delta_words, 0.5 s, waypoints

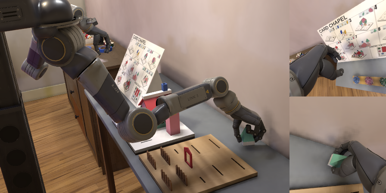R 301 611 1010, 1 100 0, 100 -1 1, 36, tips 15 21 124, 24 71 125, 6 72 125, -10 41 59, -22 41 54. L -246 411 1600, 0 100 0, -70 0 -71, 28, tips 15 -25 124, 24 -68 125, 6 -68 125, -10 -40 66, -21 -39 59. Base. Camera 635, -4 39 92, 100 9 0

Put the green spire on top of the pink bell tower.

R left 48 up 66 away 61 ccw 7 close 14t501506499i499496499m500498499r500500500l500500500 L close 1t500499500i500501500m500501500r500500500l500500500 B500500500
